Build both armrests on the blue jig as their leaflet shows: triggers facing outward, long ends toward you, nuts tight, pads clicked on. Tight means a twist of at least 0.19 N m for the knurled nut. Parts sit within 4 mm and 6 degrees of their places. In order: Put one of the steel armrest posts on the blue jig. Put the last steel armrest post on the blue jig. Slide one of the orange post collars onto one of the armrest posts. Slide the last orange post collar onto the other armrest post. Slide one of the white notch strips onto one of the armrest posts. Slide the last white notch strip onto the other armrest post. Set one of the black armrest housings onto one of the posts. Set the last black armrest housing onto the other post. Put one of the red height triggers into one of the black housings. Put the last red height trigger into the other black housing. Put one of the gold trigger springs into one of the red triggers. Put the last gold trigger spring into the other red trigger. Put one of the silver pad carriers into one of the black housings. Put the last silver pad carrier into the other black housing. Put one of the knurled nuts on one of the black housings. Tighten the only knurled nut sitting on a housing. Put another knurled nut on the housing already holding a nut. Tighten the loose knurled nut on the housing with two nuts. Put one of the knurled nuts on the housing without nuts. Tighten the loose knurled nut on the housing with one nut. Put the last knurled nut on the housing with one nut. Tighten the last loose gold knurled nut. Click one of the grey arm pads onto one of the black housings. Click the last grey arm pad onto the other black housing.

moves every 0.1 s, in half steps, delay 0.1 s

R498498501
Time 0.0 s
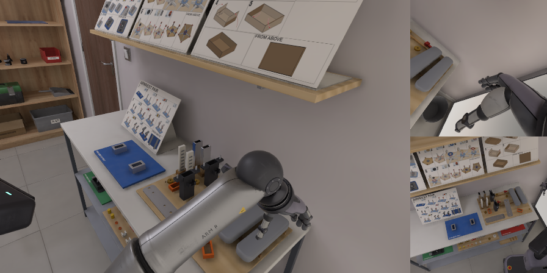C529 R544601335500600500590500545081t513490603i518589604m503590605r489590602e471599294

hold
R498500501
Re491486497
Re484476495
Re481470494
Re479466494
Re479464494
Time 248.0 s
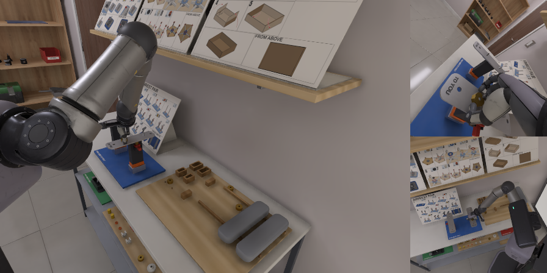C529 R425624457499600500438500578019t514518591i514561592m505536562r492533555e466525397

R507500502501344497500
R505500503502344499500
R503498501500344500500
R501498497500352500500
R501498497498392501500
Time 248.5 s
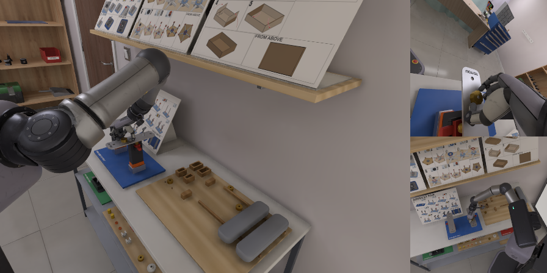C529 R426625457501600501401501483019t514517591i514561592m505536562r492533555e467540405

R499498496
hold
hold
hold
hold
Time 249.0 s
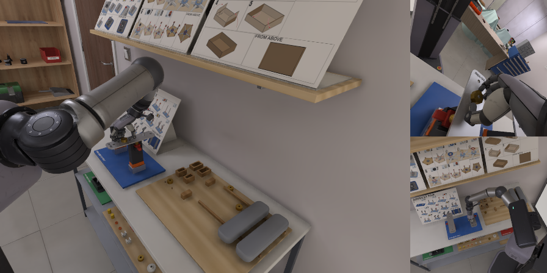C529 R427625457500600500409500458019t514517591i514561592m505536562r492533555e464544409

R497498499500502500500t501504500i501495500
R497498499500506500500t501505500
R497498499500508500500i501495500
R497498499500512500500t500503500i500495500
R497498499500516500500t499498499i500499499
R497498499500526500500t500501499i501496498m500500499r500500499
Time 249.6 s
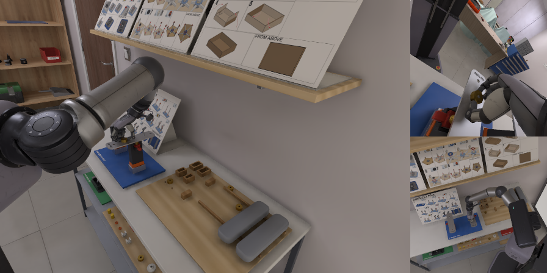C529 R426625457500600500407500462012t514521591i514556592m505536562r492533555e465543408

R499498498502562499500t500505498i501494497m501500497r500500498
R500498500502604499500t501507498i501493497r500500497
R500498500500634500500m500500497
R501498497501650502500t501508497i501492497m500500497r500500498
R501496497501656502500r500500498
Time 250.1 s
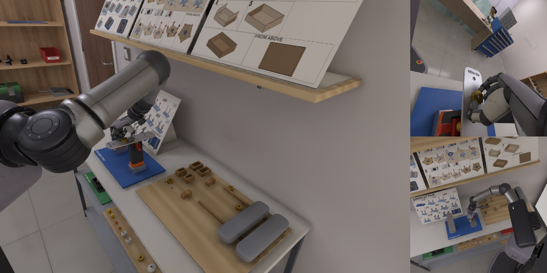C529 R427625458501600500402501517011t514522590i515555591m505536559r492534552e471535400

R501498496501658502500m500500497r500500498
R501498496501658502500t502507497r500500498e428424492
R503498495500658500500
R504498494499658498500m500500498r500501498e371442517
R504498494501658497500
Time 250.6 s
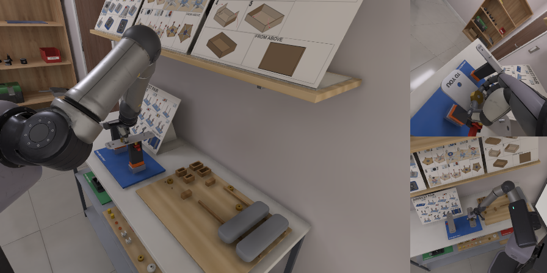C529 R426625457499600499468500595011t514522591i514555592m505536555r492534550e457520399

R504498494501658497500
R503498495501658497500m500501499r500501499e351492522
R500498494501660497500
R496500493499658498500
R495502491498658501500m500501499r500501499
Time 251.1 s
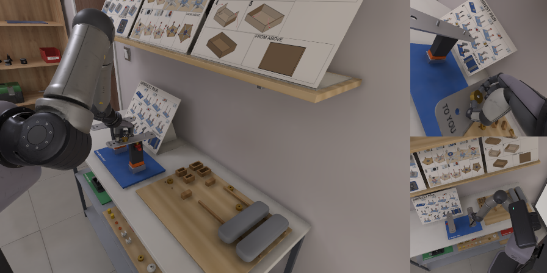C529 R428624458500600502568499573011t515522590i514555592m505537553r492535548e432519404

R492502490497658503500
R491502492497658503500
R489502493497658503500
R490502495499658503500
R489502497499648503500
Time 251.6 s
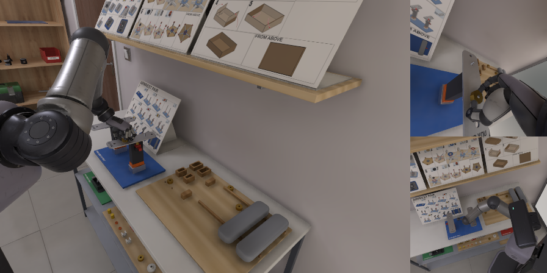C529 R428624457500600501597500474011t514522591i514555592m505538552r492536547e430533412

R491500499498608501500e522564529
R495500497498562501500
hold
R497498497500510500500t500505498i501494498
R497498499t500502499i500496499m500500501
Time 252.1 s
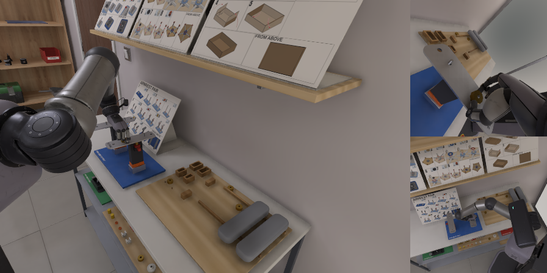C529 R427625457500600500567500425011t514522591i514555592m505538552r492536547e433540416

Ri501496499r500500501
Rm500499502
hold
R499498498500498500500i500496499m500500501
R499498498500484500500t500501500i500499500m500501499
R499498498500464500500t500499500i500501500
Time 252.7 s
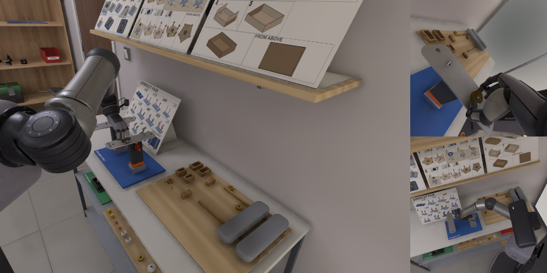C529 R427625457500600500566500425011t514522591i515555592m505537554r492536548e433540416

R499498496500428500500t500498500i500502500
R499500498502396499500t500496500i500503499
R499498498500372500500t499495501i499504500e494434468
R499498498500360500500t499497500
R499496498499356498500m500499503r500499502
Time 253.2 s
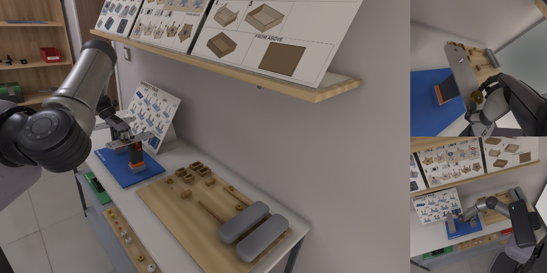C529 R427625457500600501597500474019t514518591i514559592m505538553r492536548e432531412

R499498498499354498500t500501499i500501499m500499505r500499504
R499498498499354498500m500499506r500498505
R499498496500352500500m500500505r500499504
R497498497500352500500m500500504r500499503
R496500495498354501500
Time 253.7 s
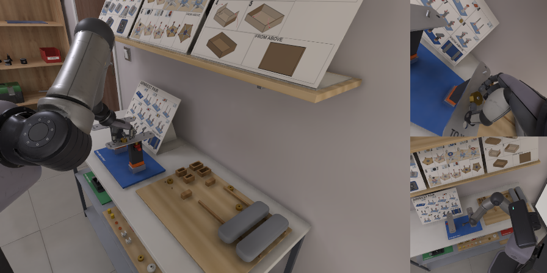C529 R428624458500600501566499575019t514518591i514561591m505537560r492534554e437519404

R496500495498354501500
R496500495497362499500
R499500496500398500500r500500501
hold
R501500497502474499500m500500501
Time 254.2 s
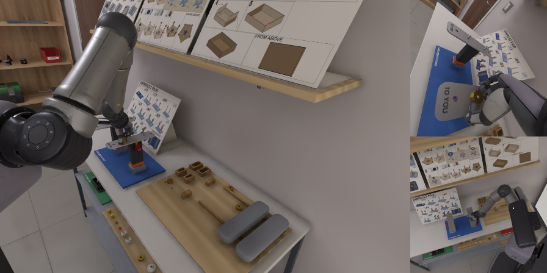C529 R427625457500600500494500600018t514518590i514561591m505537562r492534555e454519399

hold
hold
R498498501500500500500
hold
hold
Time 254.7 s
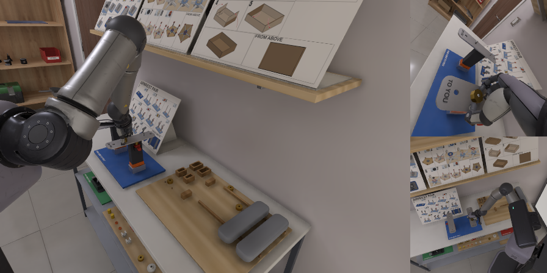C529 R427625457500600500487500599018t514518590i514561591m505537562r492534555e455520399

R498498501500504500500t500504500i500496500
R496496501500508500500t501505500
R496496501500510500500i501495500
R496498499500512500500i500495500
R497498499500516500500t500497500
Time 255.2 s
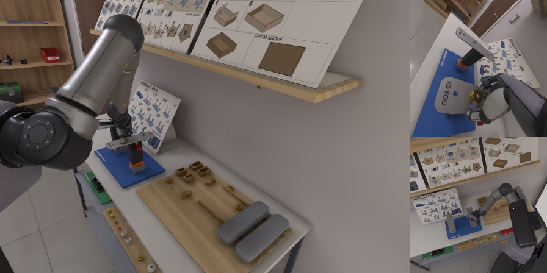C529 R427625457500600500492500600012t514522591i514556592m505537562r492534555e454519399

R497498499500524500500t500507497i501492496m500500499r500500499
R497498499500548500500t502518492i504484491m500500497r500500498e454492509
R497500497500574500500t503526486i505479485
R497498497500594500500t503524487m500500497r500500498
R497500497500602500500t505526485i497477484m500500497r500500498
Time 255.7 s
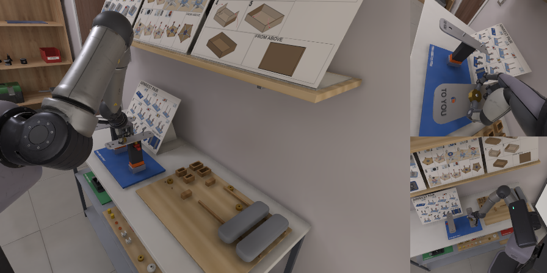C529 R427624457499600500534500594010t513523591i516555592m505537559r492534553e444517401

R497500499500606500500r500500498e420510518
R499500498499608498500m500500497r500500498
R499500498499608498500
R499500496498606501500i505475482m500500498r500500498
R497502497498598501500m500500498r500500498
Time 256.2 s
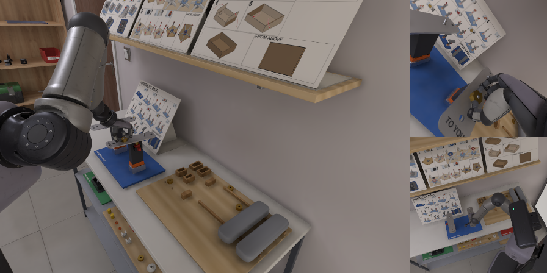C529 R427624458500600501584500554010t511524591i516555592m505537556r492534550e432521405

R499502496498586501500
R499502496498560501500t509525484m500500498r500501498
hold
hold
R499498498500500500500t513525483m500501499r500501499
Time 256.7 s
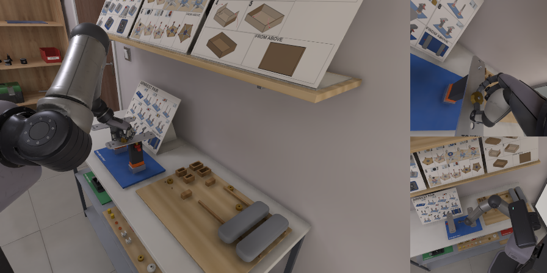C529 R427624458500600500598500519010t507524591i516555592m505537553r492535548e430525408

hold
hold
hold
hold
hold
hold
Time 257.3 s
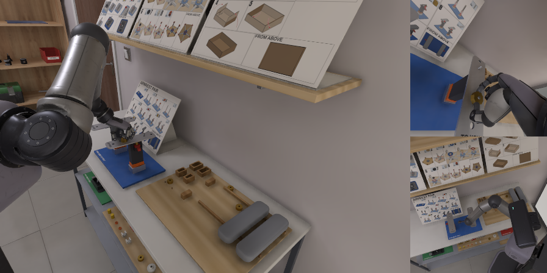C529 R427624458500600500598500521010t508524591i516555592m505538552r492536547e430525408

Rt514526482i505476482r499501500
hold
hold
Rt512526484i505476483
Rt507513494i502487494
R499496498t499500500i500499500
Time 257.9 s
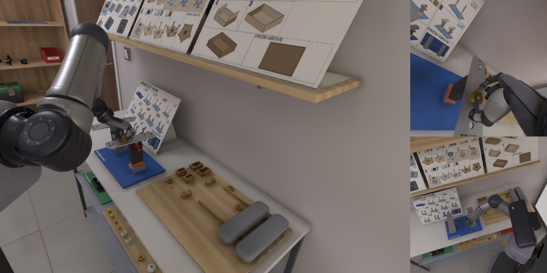C529 R427624458500600500598500521011t510524591i516555593m505538552r491537547e430525408

Rt499498500i499502500
R499492498t498497500i499503500
R501480497500502500500t500496499i500504499
R505468496500506500500t501492499i499509499m500499503r500499502
R522466489500522500500t502489500i498512499m500499506r501498505
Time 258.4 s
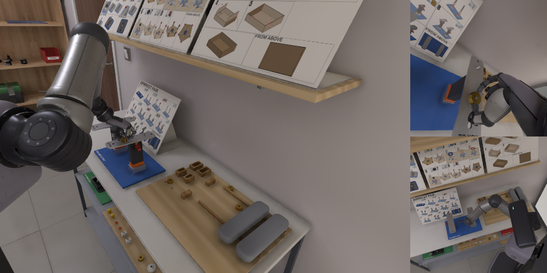C529 R427622457500600500598500520018t509518591i515560592m505538553r491536547e431524407

R542472480500540500500m500498506r501498505
R570484469500560500500t502495500m500499506r500499505
R592500461500576500500t502499500i499501500m500500504r500499504
R608520458500586500500t502500500m500501503
R617542459500588500500e556534515
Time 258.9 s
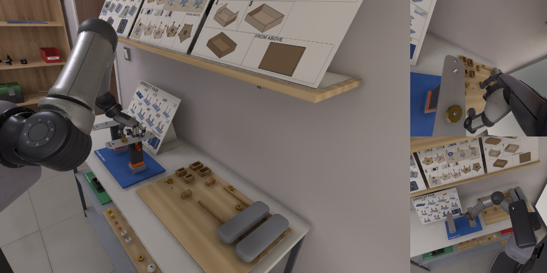C529 R443620451500600501597501474031t512510591i513569592m505537562r492534555e439523407

R617564466497590499500m500500501
R611582472497590499500
R598594478499592498500
R587598482500592500500
R572594487500594500500
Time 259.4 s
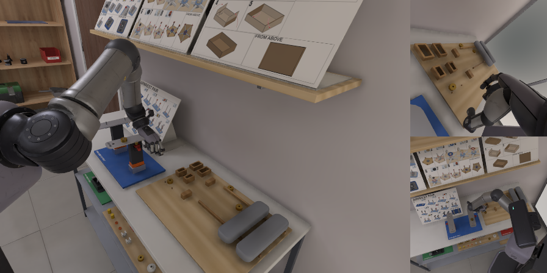C529 R462635447500600500568500427031t512510591i513569592m505537562r492534555e451538412

R559588489500594500500
R547580491499594498500e560614503
R539574489499592498500e563612492
R530566490500584500500e558602485
R525560492500570500500
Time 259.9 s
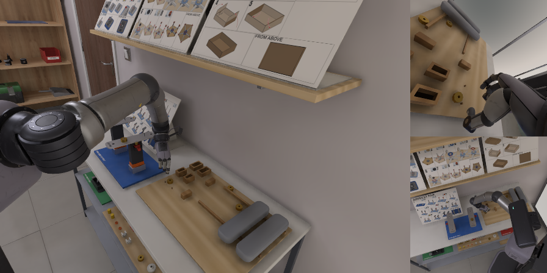C529 R472653445500600500506500400031t512510591i513569592m505537562r492534555e462560413

R515550493502546499500e529572486
R507540496e516554491
R501526497e510534492
R499516498
R497506499500502500500
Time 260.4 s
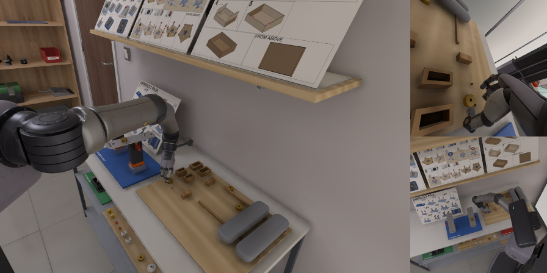C529 R473660444500600500491500400031t512510591i513569592m505537562r492534555e465570411

hold
R497498499500500500500
hold
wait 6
R496504501t501504500i501496500
R495512504
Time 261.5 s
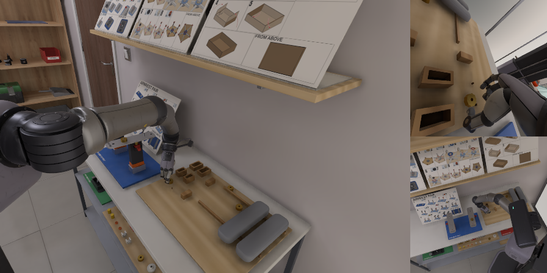C529 R473660444500600500491500400030t513510591i513568592m505537562r492534555e465571411

R494520502i500495500
R496524501t501504500i500495500
R498522501i500495500
R499516498t500503499i500495500
Ri501495500
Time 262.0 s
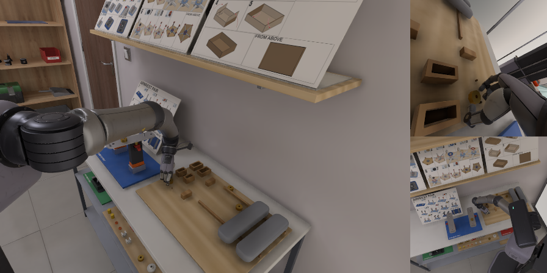C529 R473664445500600500491500400020t514516591i514561592m505537562r492534555e463576411

Rt500502500i501495500
R497500499t501502500i501495500
Rt501504500i501495500
Rt500504500i500495500
Ri499500500
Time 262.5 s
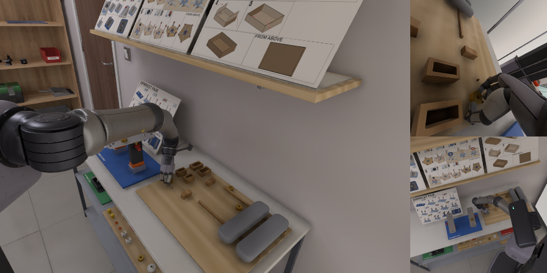C529 R473665445500600500491500400013t514520591i515554592m505536562r492534555e463576411

Rt500501499i500498498
Rt500504498i501495497m500500498r500501498
Rt500505498i501493497m500500497r500500497
hold
R497494499t500505498i501492497m500500497r500500498
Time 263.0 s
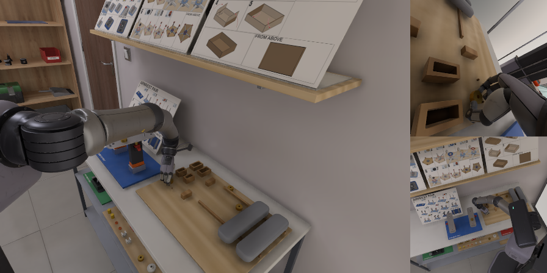C529 R473665445500600500491500400011t514521590i515554591m505537560r492534553e463577411

R497482499500498500500r500500498
R499468498500494500500m500500497r500500498
R498460501500478500500
R499458503500458500500m500500497r500500498
R495458504500434500500
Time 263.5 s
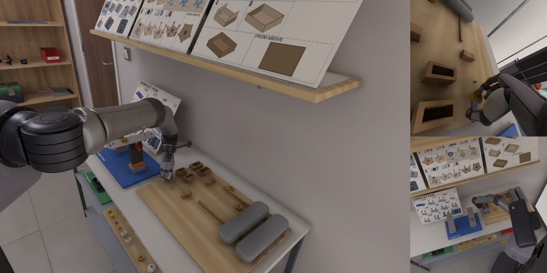C529 R473660445500600500500500400011t514522591i514554592m505537556r492534550e464571411

R494458506499418498500
R492458507499408498500m500501498r500501498
R492458509500402500500e488424502
R490456509500400500500e485422501
R489456510500400500500
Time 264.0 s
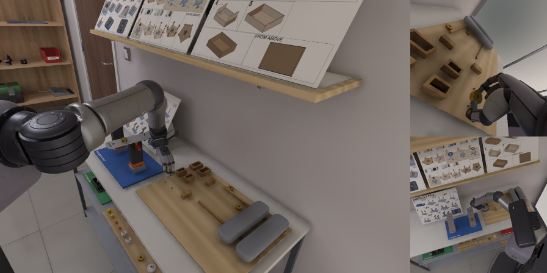C529 R472652447500600500558500418011t515522591i514554592m505538553r492535547e463557412

R487454511499400498500r500501499
R485454511499400498500
R484454514500400500500
R482452514500402500500
R480450515500402500500
